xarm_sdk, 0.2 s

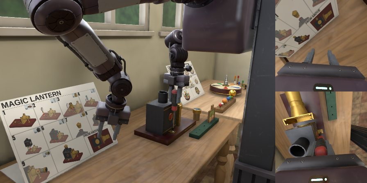R 285 -187 989, 0 4 -100, -99 11 1, 29. L 350 200 934, 32 -2 -95, -67 -71 -21, 44. Base. Camera -179 750 1292, 57 -78 -25, -81 -59 2
right.set_servo_cartesian([285.5, -186.7, 989.0, 179.7, 2.4, -96.6])
right.set_gripper_position(224)
left.set_servo_cartesian([350.0, 199.6, 933.8, -167.8, -13.9, -46.4])
left.set_gripper_position(344)
base.move(0.0, 0.0, 0.0)

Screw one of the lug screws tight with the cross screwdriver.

right.set_servo_cartesian([285.7, -186.7, 988.5, 179.6, 2.4, -73.1])
right.set_gripper_position(0)
left.set_servo_cartesian([349.8, 199.8, 933.6, -167.8, -13.9, -46.4])
base.move(-0.1, -0.1, 0.0)
